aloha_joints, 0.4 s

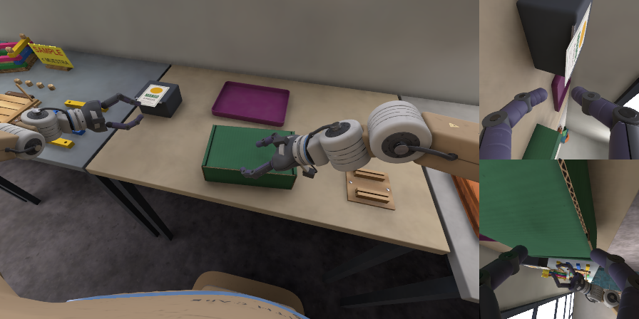R joints 81 19 -91 101 -38 -17 -9, 431 60 101, 28 69 -67, -95 27 -12, 71, tips 0 -44 146, 0 44 146. L joints 64 63 -110 54 34 40 -73, 550 462 80, 76 -58 -30, 38 1 93, 26, tips 0 22 146, 0 -21 147. Torso joints 444. Base. Head 13 52. Camera 99 19 525, 59 13 -80, 22 -97 0
[1.122, 1.103, -1.920, 0.942, 0.588, 0.707, -1.275, 0.21, 0.000, 0.022, 0.146, 0.000, -0.021, 0.147, 1.407, 0.338, -1.587, 1.755, -0.660, -0.304, -0.161, 0.56, 0.000, -0.044, 0.146, 0.000, 0.044, 0.146, 0.444, 0.000, 0.000, 0.000, 0.225, 0.916]

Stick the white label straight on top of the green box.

[0.933, 0.925, -1.691, 0.507, 0.725, 0.951, -1.231, 0.21, 0.000, 0.022, 0.146, 0.000, -0.021, 0.146, 1.405, 0.339, -1.588, 1.755, -0.658, -0.305, -0.162, 0.57, 0.000, -0.045, 0.146, 0.000, 0.044, 0.146, 0.444, 0.000, 0.000, 0.000, 0.224, 0.916]
